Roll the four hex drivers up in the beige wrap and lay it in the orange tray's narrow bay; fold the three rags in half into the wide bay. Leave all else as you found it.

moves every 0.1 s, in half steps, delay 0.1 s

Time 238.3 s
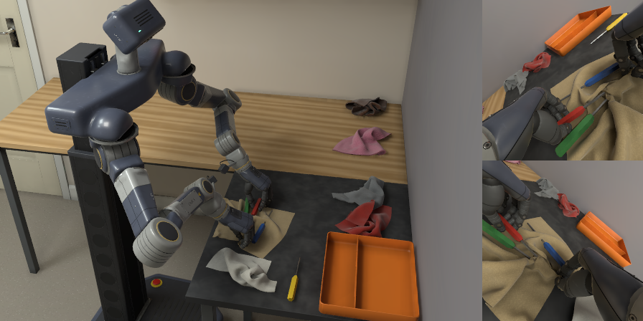C532 R498776573503600509600497498000t519544624i522558628m508549625r488547621l472549609e449710494 L511776615499600492407502536011t517468624i523442626m503443625r488443621l472448610e483727709

Ri496468485 L508508523
hold
hold
hold
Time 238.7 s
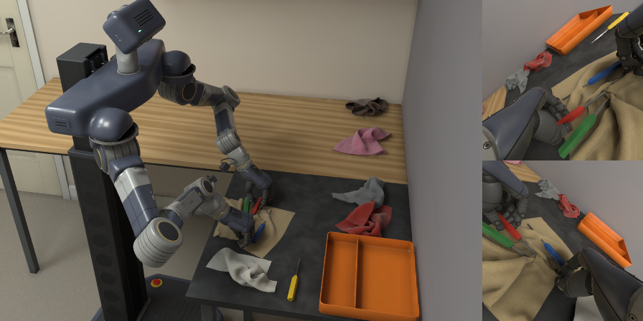C532 R498776574503600509600497498000t520544624i523558628m508549625r488547621l472549609e449711495 L511776617499600492407502536011t517468624i523442627m504443625r488443621l472448610e482725711

hold
hold
hold
hold
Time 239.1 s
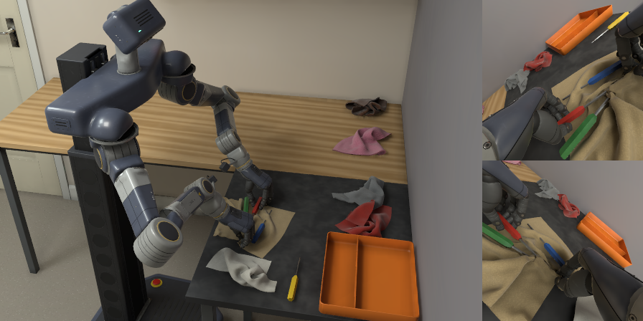C532 R498776574503600509600497498000t520544624i523558628m508549625r488547621l472549609e449711495 L511776617499600492407502536011t517468624i523442627m504443625r488443621l472448610e482725711

hold
hold
hold
hold
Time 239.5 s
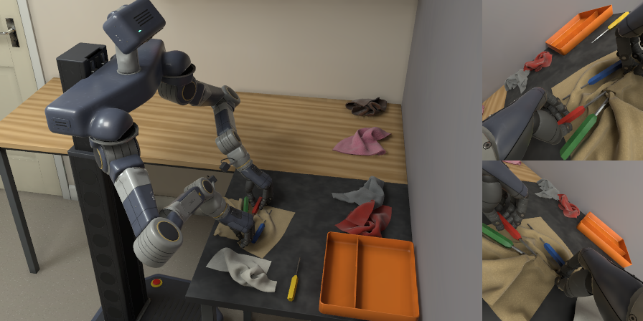C532 R498776574503600509600497498000t520544624i523558628m508549625r488547621l472549609e449711495 L511776617499600492407502536011t517468624i523442626m504443625r488443621l472448610e482725711

hold
hold
hold
hold
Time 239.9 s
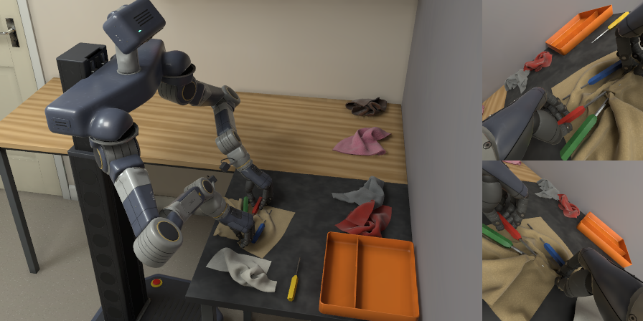C532 R498776574503600509600497498000t520544624i523558628m508549625r488547621l472549609e449711495 L511776617499600492407502536011t517468624i523442627m504443625r488443621l472448610e482725711

hold
hold
hold
hold
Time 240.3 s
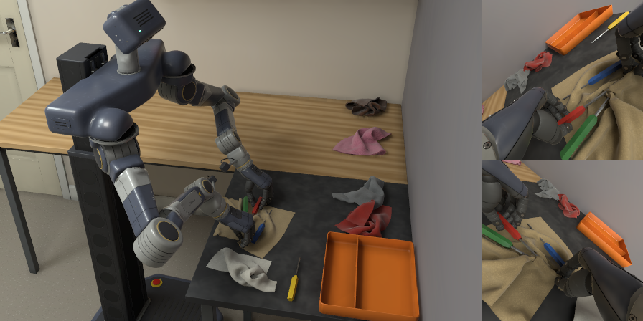C532 R498776574503600509600497498000t520544624i523558628m508549625r488547621l472549609e449711495 L511776617499600492407502536011t517468624i523442626m504443625r488443621l472448610e482725711

hold
hold
hold
hold
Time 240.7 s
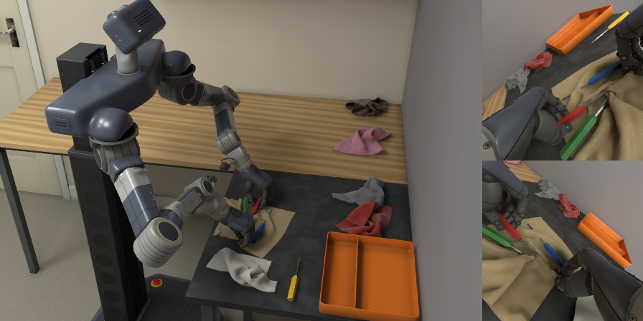C532 R498776574503600509600497498000t520544623i523558628m508549625r488547621l472549609e449711495 L511776617499600492407502536011t517468624i523442627m504443625r488443621l472448610e482725711

hold
hold
hold
hold
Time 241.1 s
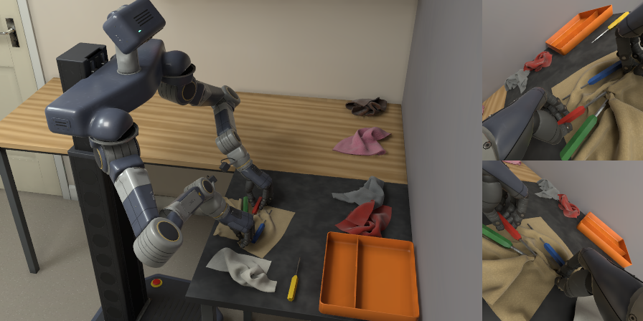C532 R498776574503600509600497498000t520544623i523558628m508549625r488547621l472549609e449711495 L511776617499600492407502536011t517468624i523442627m504443625r488443621l472448610e482725711

hold
hold
hold
hold
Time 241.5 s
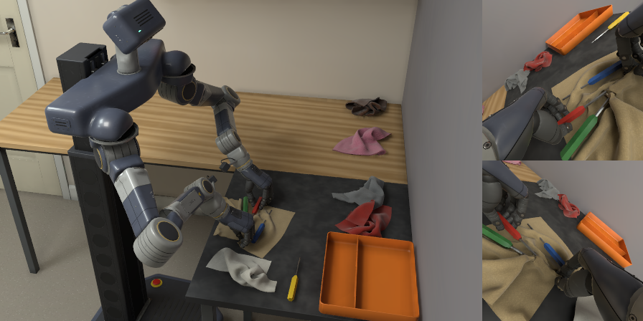C532 R498776574503600509600497498000t520544623i523558628m508549625r488547621l472549609e449711495 L511776617499600492407502536011t518468624i523442627m504443625r488443621l472448610e482725711

hold
hold
hold
hold
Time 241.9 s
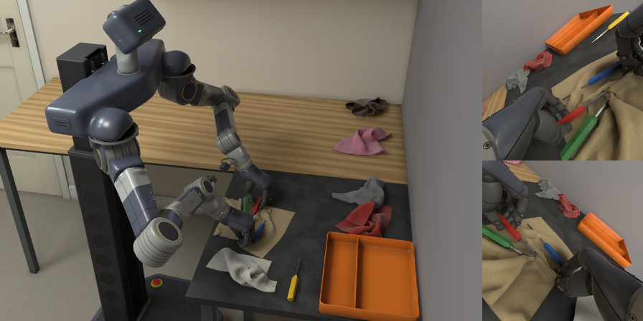C532 R498776574503600509600497498000t520544623i523558628m508549625r488547621l472549609e449711495 L511776617499600492407502536011t518468624i523442627m504443625r488443621l472448610e482725711

hold
hold
hold
hold
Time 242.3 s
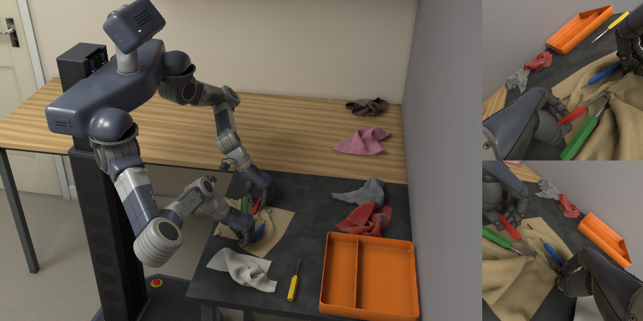C532 R498776574503600509600497498000t520544623i523558628m508549625r488547621l472549609e449711495 L511776617499600492407502536011t518468624i523442627m504443625r488443621l472448610e482725711

hold
hold
hold
hold
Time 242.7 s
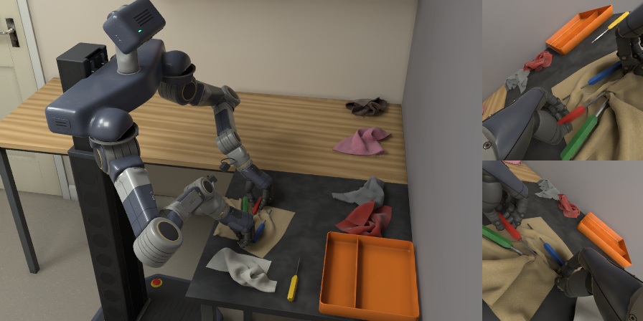C532 R498776574503600509600497498000t520544623i523558628m508549625r488547621l472549609e449711495 L511776617499600492407502536011t518468624i523442627m504443625r488443621l472448610e482725711

hold
hold
hold
hold
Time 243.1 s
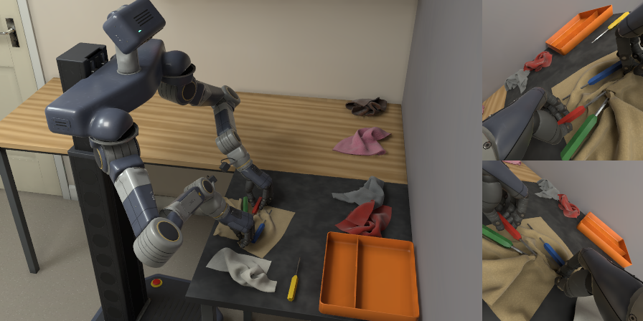C532 R498776574503600509600497498000t520544623i523558628m508549625r488547621l472549609e449711495 L511776617499600492407502536011t518468624i523442627m504443625r488443621l472448610e482725711

hold
hold
hold
hold
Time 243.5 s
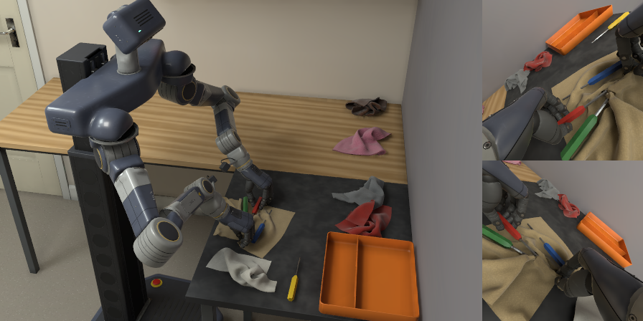C532 R498776574503600509600497498000t520544623i523558628m508549625r488547621l472549609e449711495 L511776617499600492407502536011t518468624i523442627m504443625r488443621l472448610e482725711

hold
hold
hold
hold
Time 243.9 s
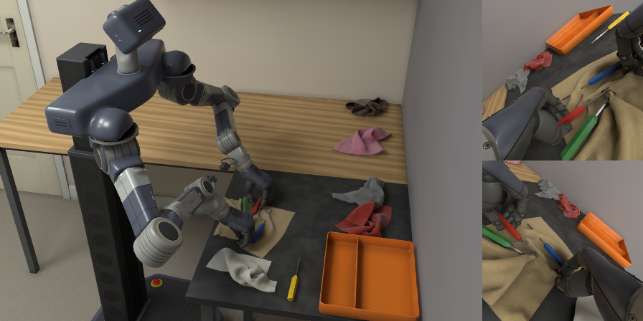C532 R498776574503600509600497498000t520544623i523558628m508549625r488547621l472549609e449711495 L511776617499600492407502536011t518468624i523442627m504443625r488443621l472448610e482725711

hold
hold
hold
hold
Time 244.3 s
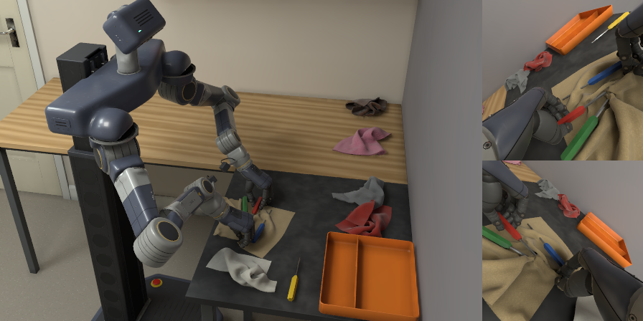C532 R498776574503600509600497498000t520544623i523558628m508549625r488547621l472549609e449711495 L511776617499600492407502536011t518468624i523442627m504443625r488443621l472448610e482725711

L505500512
L505494512
L505490510
L505490510
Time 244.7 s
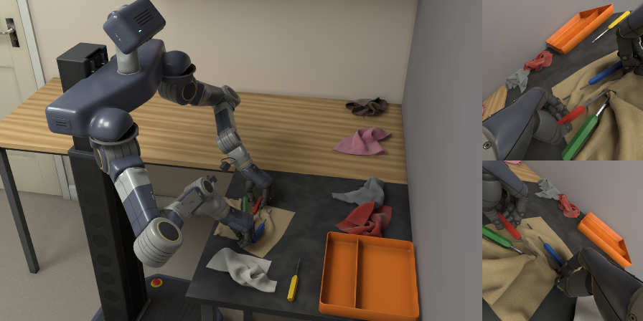C532 R498776574503600509600497498000t520544623i523558628m508549625r488547621l472549609e449711495 L511776618498600492407501536011t518468624i523442627m503443625r488443621l472448610e482725711

L505492512t503458478m501513494l500501500
L507494517
hold
hold
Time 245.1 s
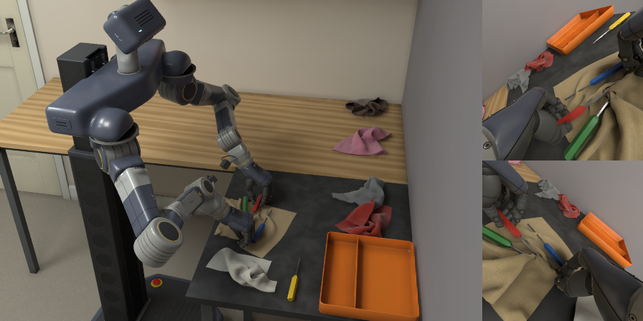C532 R498776574503600509600497498000t520544623i523558628m508549625r488547621l472549609e449711495 L512774619498600493407501536010t518468624i523442627m503443625r488443621l472449610e482724711

hold
hold
hold
hold
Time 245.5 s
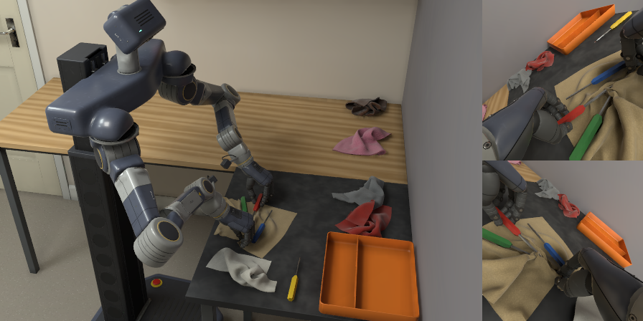C532 R498776574503600509600497498000t520544623i523558628m508549625r488547621l472549609e449711495 L512774619498600492407501536010t518468624i523441627m503443625r488443621l472449610e482724712

hold
hold
hold
hold
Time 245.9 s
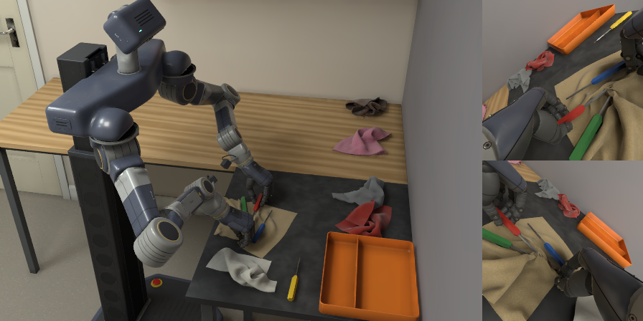C532 R498776574503600509600497498000t520544623i523558628m508549625r488547621l472549609e449711495 L512774619498600492407501536010t518468624i523441627m503443625r488443621l472449610e482724712

hold
hold
hold
hold
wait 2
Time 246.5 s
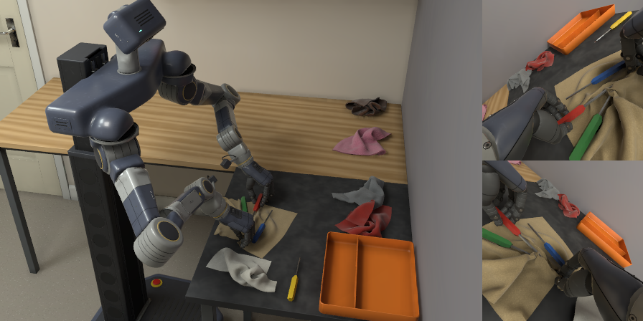C532 R498776574503600509600497498000t520544623i523558628m508549625r488547621l472549609e449711495 L512774619498600492407501536010t518468624i523441627m503443625r488443621l472449610e482724712

hold
hold
hold
hold
hold
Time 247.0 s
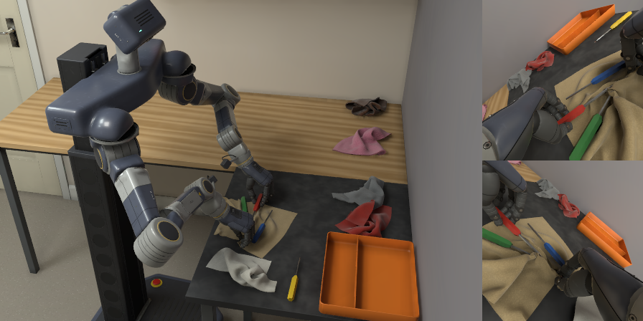C532 R498776574503600509600497498000t520544623i523558628m508549625r488547621l472549609e449711495 L512774619498600492407501536010t518468624i523441627m503443625r488443621l472449610e482724712

hold
hold
hold
hold
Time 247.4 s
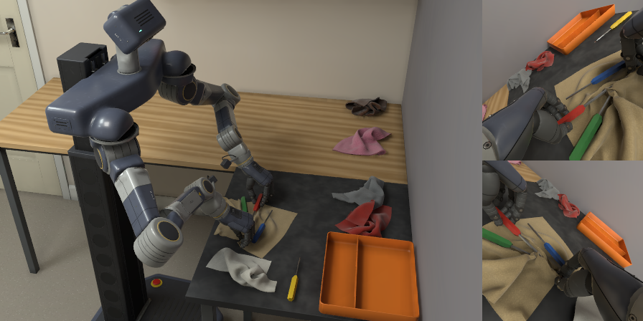C532 R498776574503600509600497498000t520544623i523558628m508549625r488547621l472549609e449711495 L512774619498600492407501536010t518468624i523441627m503443625r488443621l472449610e482724712

hold
hold
hold
hold
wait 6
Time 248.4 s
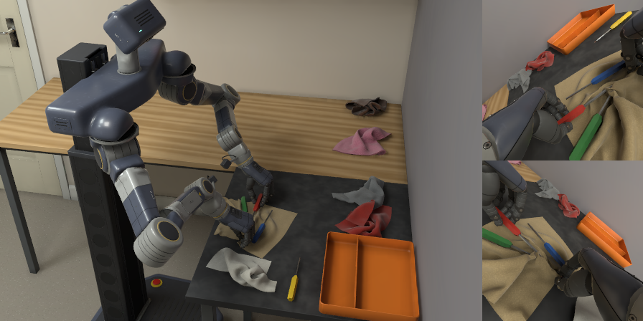C532 R498776574503600509600497498000t520544623i523558628m508549625r488547621l472549609e449711495 L512774619498600492407501536010t519467624i523441627m503443625r488443621l472449610e482724712

hold
hold
hold
Lt501458479i496528487m502514494r500504498
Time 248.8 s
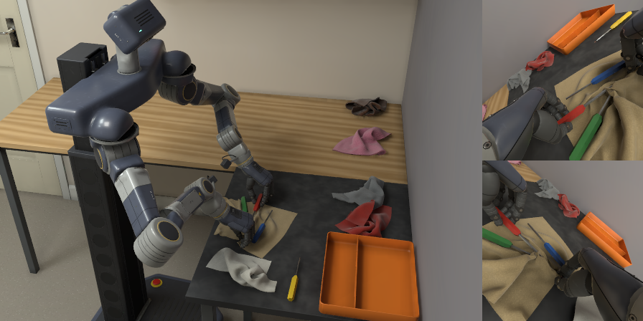C532 R498776574503600509600497498000t520544623i523558628m508549625r488547621l472549609e449711495 L512774619498600492407501536010t519467624i523441627m503443625r488443621l472449610e482724712

hold
hold
hold
hold
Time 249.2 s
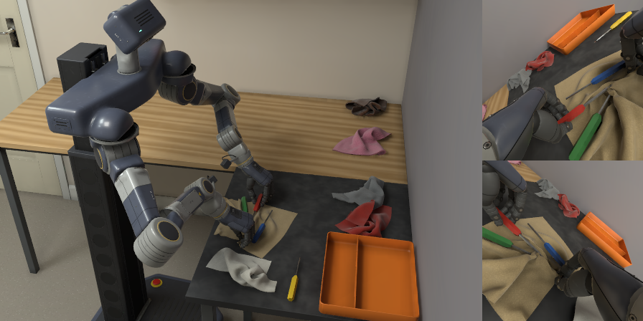C532 R498776574503600509600497498000t520544623i523558628m508549625r488547621l472549609e449711495 L512774619498600492407501536010t519467624i522441627m504442626r487443621l472449610e482724712

hold
hold
hold
hold
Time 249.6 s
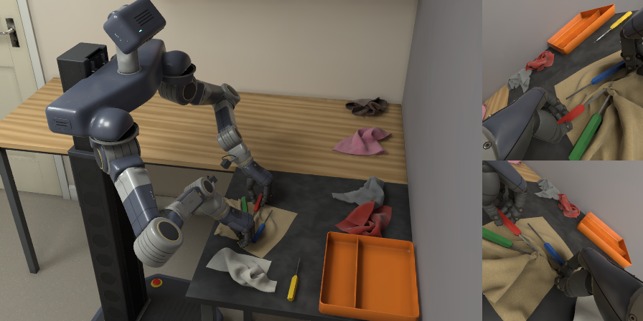C532 R498776574503600509600497498000t520544623i523558628m508548625r488547621l472549609e449711495 L512774619498600492407501536010t519467624i522441627m504442626r487443621l472449610e482724712

hold
hold
hold
hold
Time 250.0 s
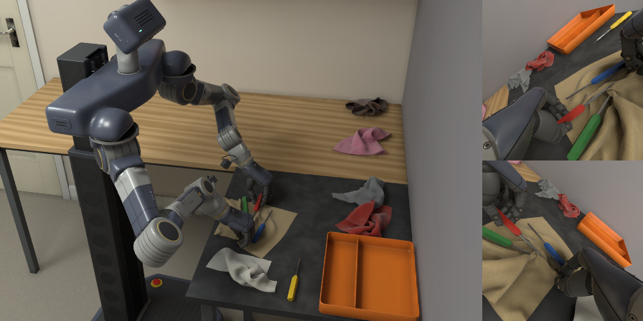C532 R498776574503600509600497498000t520544623i523558628m508548625r488547621l472549609e449711495 L512774619498600492407501536010t519467624i522441627m504442626r487443621l472449610e482724712

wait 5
Lt500459478m501515492r501503499
hold
hold
hold
L505500514
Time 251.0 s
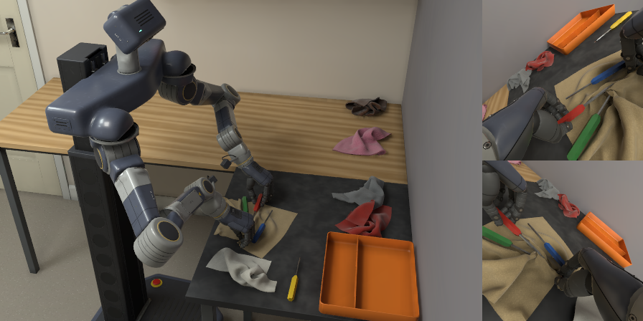C532 R498776574503600509600497498000t520544623i523558628m508548625r488547621l472549609e449711495 L512774619498600492407501536010t518467624i522441627m503443626r488443621l472449610e482724712

L509502519
L507502517
hold
Lt502457478i497529487m502515494r500504498l500501500
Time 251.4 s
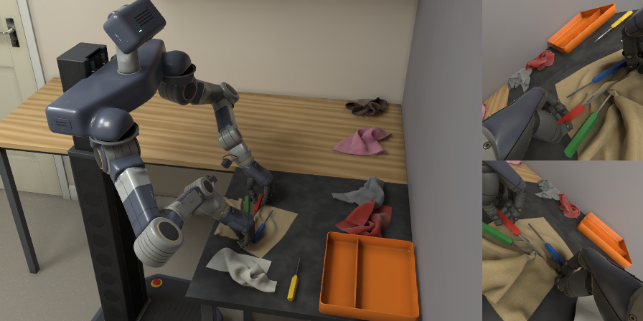C532 R498776574503600509600497498000t520545623i523559628m507548624r488547621l472549609e449711495 L512775620498600492407501536010t519467624i522441627m503443626r488443621l472449610e481723713

hold
hold
Lt502457477i497531486m501516492l500501500
L505498512
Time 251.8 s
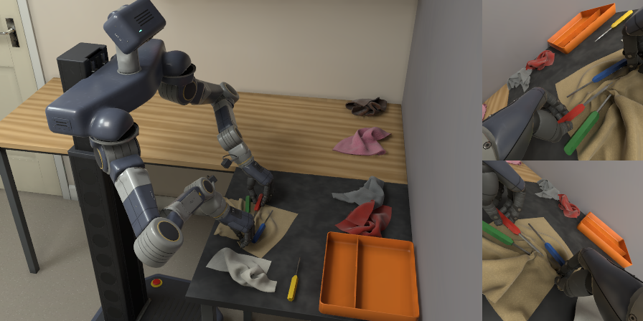C532 R498776573503600509600497498000t520545623i523559628m507548624r488547621l472549609e449711495 L513775621498600493407501536010t519466625i522440627m503442627r488443621l472450610e480723713

L505498512e501486508
R498502496 L507498515
L505498512
hold
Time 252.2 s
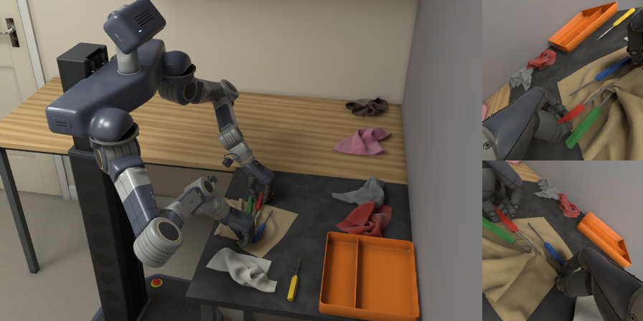C532 R498776573503600509600497498000t520545623i523559628m507548624r488547621l472549609e449711494 L513775622498600492407501536010t519467625i521441628m501443626r488444621l472451610e480721715

hold
hold
hold
L505500512
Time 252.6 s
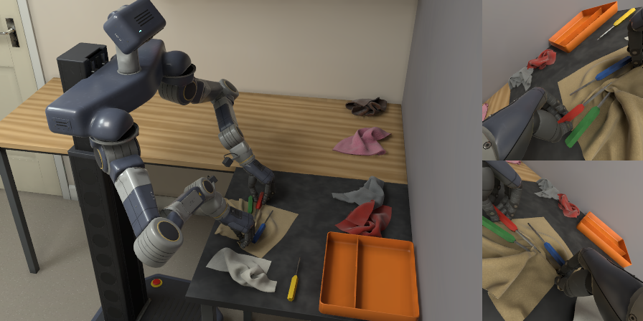C532 R498776573503600509600497498000t520545623i523559628m507548624r488547621l472549609e449711494 L513775623498600492407501536010t519467625i521441628m501443626r488444621l472451610e480720715

L507500519
hold
L505498510
hold
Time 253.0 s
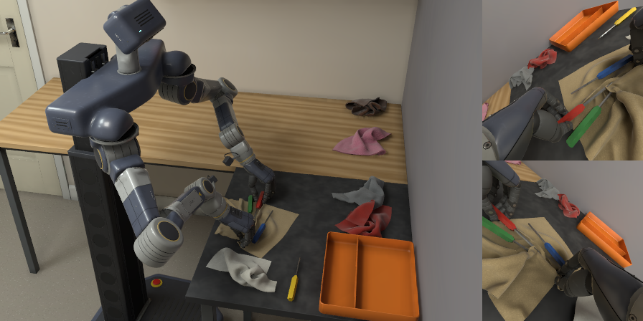C532 R498776574503600509600497498000t520545623i523559628m507547624r488547621l472549609e449711495 L514775624498600492407501536010t519467625i521441627m501443626r488444621l472451610e479719716

hold
hold
hold
hold
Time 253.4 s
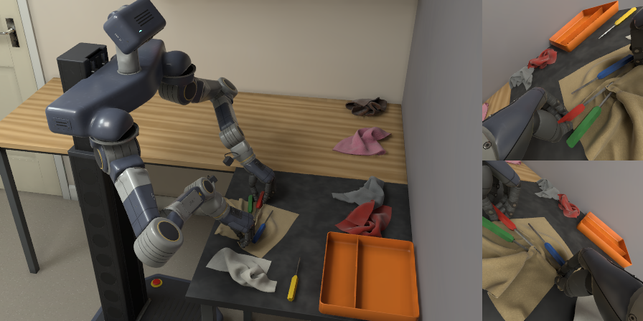C532 R498776574503600509600497498000t520545623i523559628m507546623r488547621l472549609e449711495 L514775624498600492407501536010t519467625i521441627m501443626r487444621l472451610e479719716

hold
hold
hold
hold
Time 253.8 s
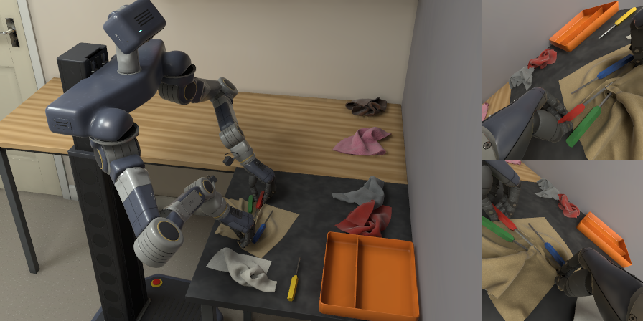C532 R498776574503600509600497498000t520545623i523559628m507546623r488547621l472549609e449711495 L514775624498600492407501536010t520467625i521441627m501443626r488444620l472451610e479719716

hold
hold
hold
hold
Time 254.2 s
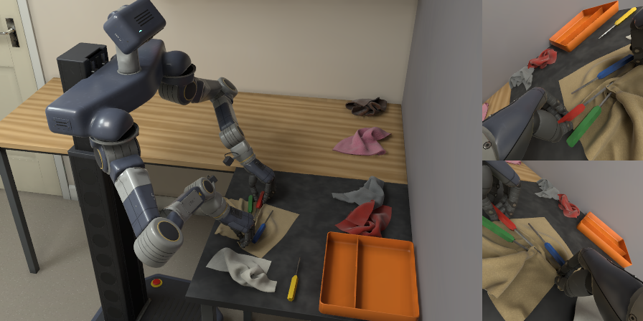C532 R498776574503600509600497498000t520545623i523559628m507546623r488547621l472549609e449711495 L514775624498600492407501536010t520467625i521441627m501443626r488444620l472451610e479719716

hold
hold
hold
hold
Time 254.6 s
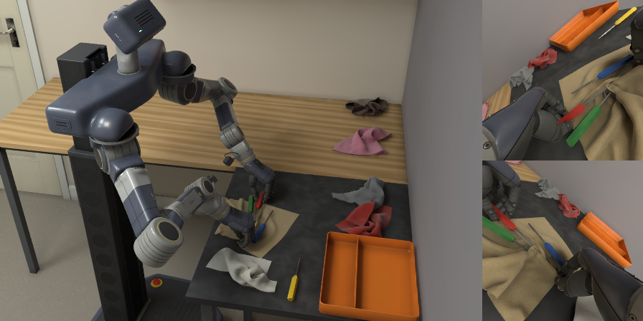C532 R498776574503600509600497498000t520545623i523559628m507546623r488547621l472549609e449711495 L514775624498600492407501536010t520467625i521441627m501443626r488444620l472451610e479719716

hold
hold
hold
hold
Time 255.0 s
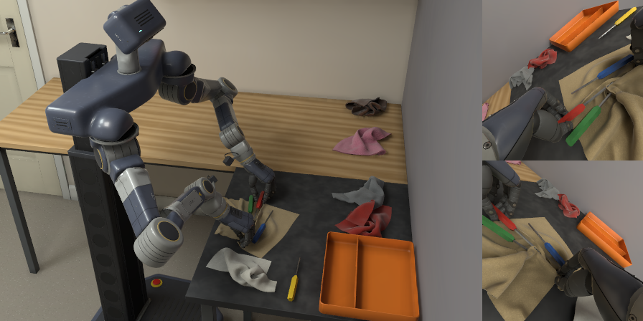C532 R498776574503600509600497498000t520545623i523559628m507546623r488547621l472549609e449711495 L514775624498600492407501536009t520467625i521441627m501443626r488444620l472451610e479719716

hold
hold
hold
hold
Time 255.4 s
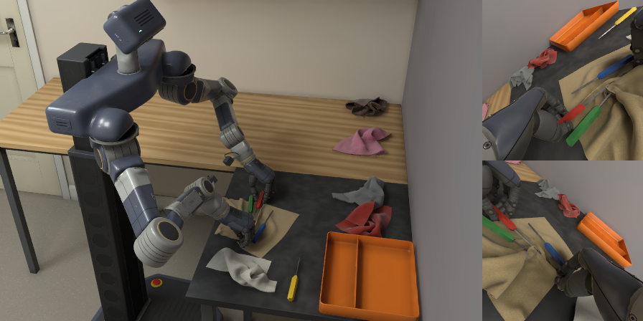C532 R498776574503600509600497498000t520545623i523559628m507546623r488547621l472549609e449711495 L514775624498600492407501536009t520467625i521441627m501443626r488444620l472451610e479719716

hold
hold
hold
hold
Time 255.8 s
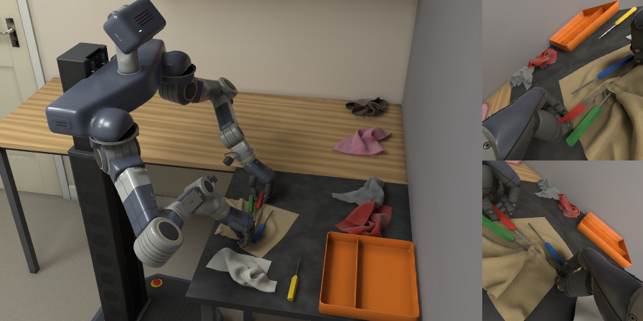C532 R498776574503600509600497498000t520545623i523559628m507546623r488547621l472549609e449711495 L514775624498600492407501536009t520467625i521441627m501443626r488444620l472451610e479719716

hold
hold
hold
hold
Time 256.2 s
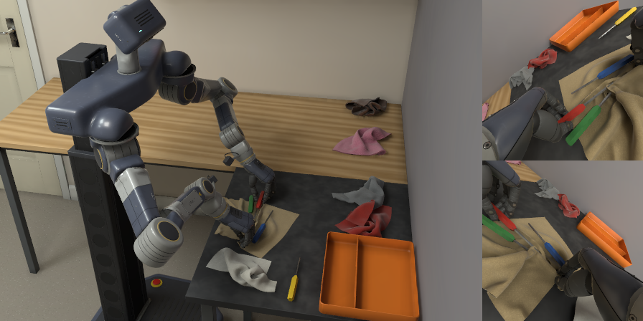C532 R498776574503600509600497498000t520545623i523559628m507546623r488547621l472549609e449711495 L514775624498600492407501536009t520467625i521441627m501443626r488444620l472451610e479719716

hold
hold
hold
hold
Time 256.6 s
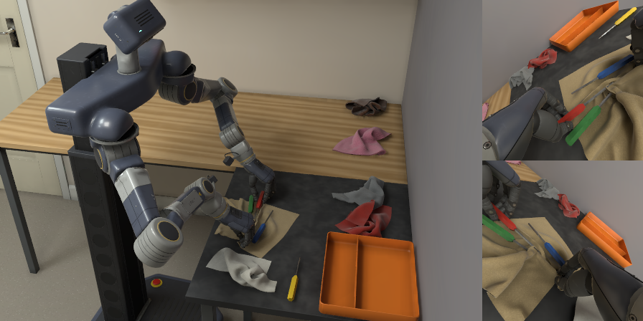C532 R498776574503600509600497498000t520545623i523559628m507546623r488547621l472549609e449711495 L514775624498600492407501536009t520467625i521441627m501444626r488444620l472451610e479719716

hold
hold
hold
hold
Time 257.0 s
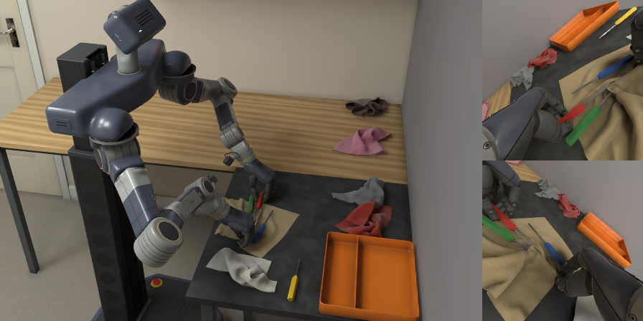C532 R498776574503600509600497498000t520545623i523559628m507545623r488547621l472549609e449711495 L514775624498600492407501536009t520467625i521441627m501444626r488444620l472451610e479719716

hold
hold
hold
hold
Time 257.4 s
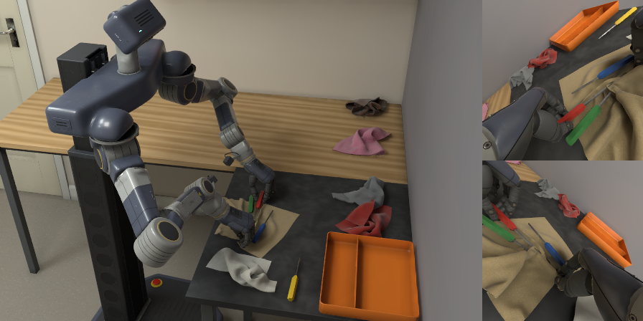C532 R498776574503600509600497498000t520545623i523559628m507545623r488547621l472549609e449711495 L514775624498600492407501536009t521467625i521441627m501444626r488444620l472451610e479719716

hold
hold
hold
hold
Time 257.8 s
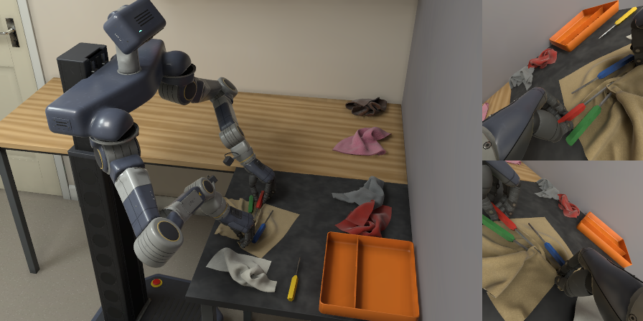C532 R498776574503600509600497498000t520545623i523559628m507545623r488547621l472549609e449711495 L514775624498600492407501536008t521466625i521442627m501444626r488444620l472451610e479719716

hold
hold
hold
hold
